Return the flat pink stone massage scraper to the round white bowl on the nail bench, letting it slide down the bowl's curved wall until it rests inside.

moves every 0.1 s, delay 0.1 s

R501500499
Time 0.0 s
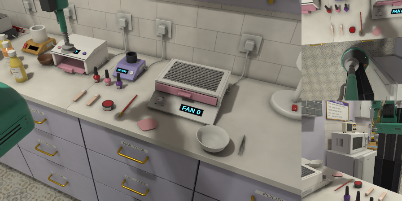C538 R440589419500600500591500458040e419475358

R508501499500502500500
R518503500500506500500
R530505500500510500500
R539507501500513500500
R545509501500515500500
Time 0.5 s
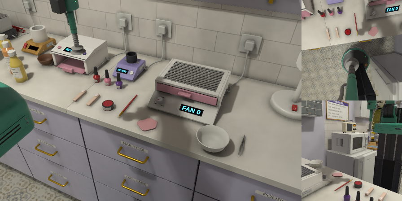C538 R448590419500600500586500448040e421476360

R549510501500516500500
R550511501501517499500
R549512501501517499500
R548513501500517499500
R548514501500516499500
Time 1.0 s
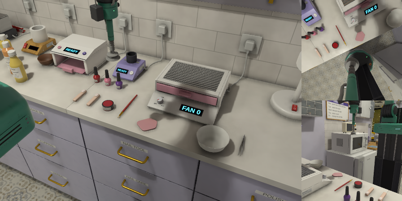C538 R474596420499600500566501425040e434482368

R546516500500516499500
R542517500500515499500
R534516500500513499500
R525514500501510499500
R514509500501506499500
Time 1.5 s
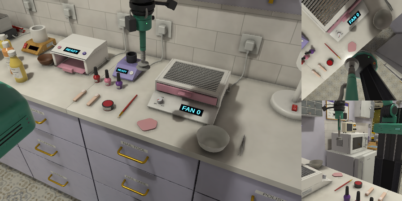C538 R496605421499600499543500410040e449492375

R505503499
R501500499
hold
hold
hold
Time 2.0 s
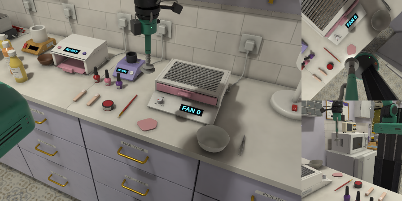C538 R499607421500600500540500408040e451494376

hold
R499498498
hold
hold
hold
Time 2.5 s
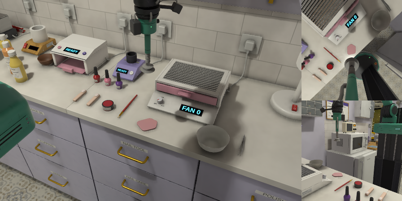C538 R498607421500600500540500409040e451494376

R500500499
R500502499e500503500
R500507499e500508500
R500512498e500513500
R500517499e500517500
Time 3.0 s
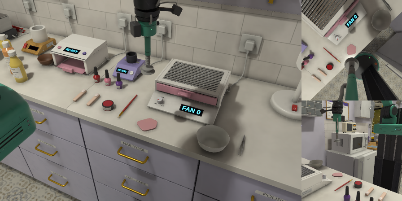C538 R498609421500600500540500409040e451495376

R500521499e501520501
R500524499e501522502
R500523499e501521501
R500520499e500519500
R500516499e499518499
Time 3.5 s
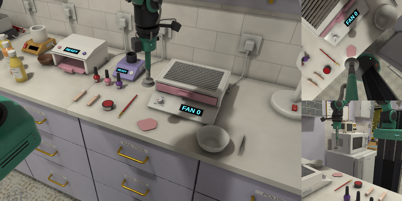C538 R498621421500600500540500409040e452506376

R499519498e500520500
R500519498e500520500
R500519499e500520500
R500519499e500520500
R500519499e500520500
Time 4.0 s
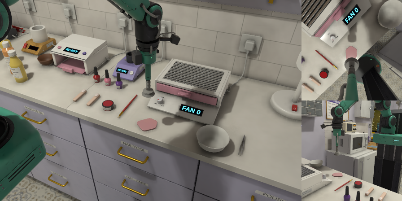C538 R498631421500600500540500409040e452517376

R500518499e500519500
R500518499e500519500
R500519499e500519500
R500519499e500519500
R500517499e500519500
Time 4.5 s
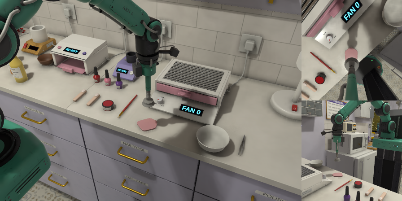C538 R498642421500600500540500409040e452527376

R500518499e499519500
R500518499e500519500
R499518499e500519500
R499519499e500519500
R500518499e500519500
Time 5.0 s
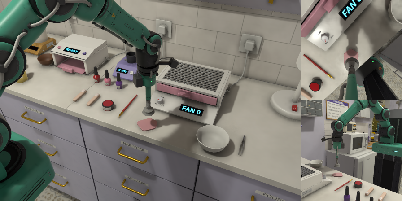C538 R498652421500600500540500409040e452538376

R500518499e500519500
R500517499e500518499
R500514499e499516499
R500509499e498513498
hold
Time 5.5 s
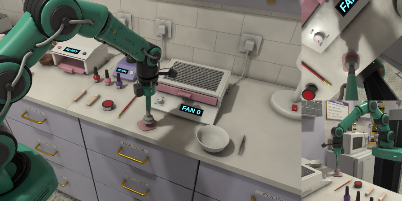C538 R498661421500600500540500409040e451547376

hold
hold
hold
hold
R500500499500500500460
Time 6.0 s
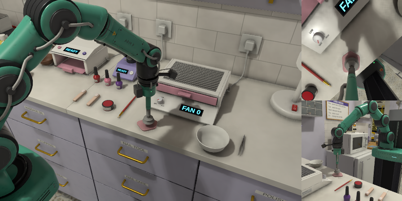C538 R498661421500600500540500409040e451549376

R500502499
R499504499
R499505499
R499505500
R499506500
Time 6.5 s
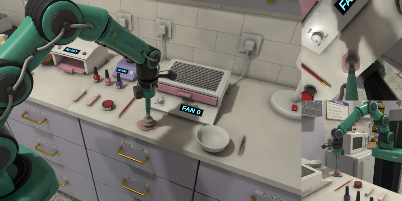C538 R498663421500600500540500409000e451549376

R499506499
R500505499
R500505499
R500505499
R500505498
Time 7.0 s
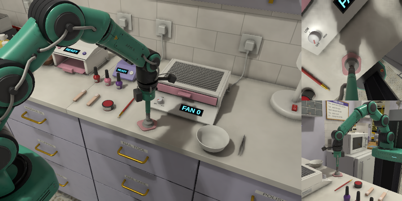C538 R498666421500600500540500409000e452551377

R501507500
R502509501
R502502501
hold
hold
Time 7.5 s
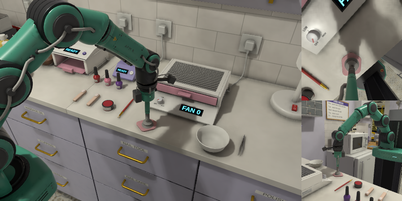C538 R498666421500600500540500409000e453552378

hold
hold
hold
R501494501
R501487501500501500500
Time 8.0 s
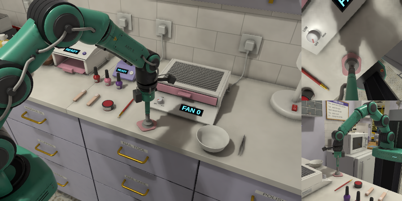C538 R498666421500600500540500409000e453552378

R503480500500505500500
R505477499501510499500
R510473497502513498500
R514471495504515497500
R520474493505516496500
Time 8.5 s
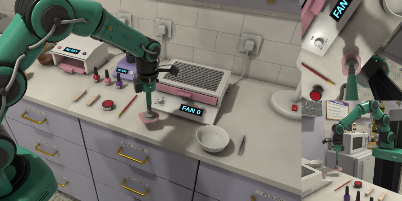C538 R500654420503600502526502403000e450547374

R525478491505516495500
R528484489506516494500
R529488489506515493500
R529492488506515493500
R530494488507515493500
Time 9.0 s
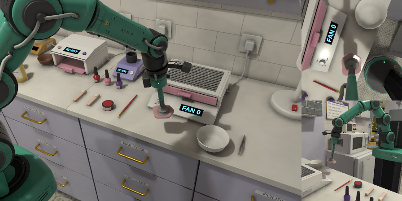C538 R513644414515598511498511401000e448541366

R531496488508514493500
R531497488507514493500
R531499488507515493500
R531501488508515493500
R532502487508514493500
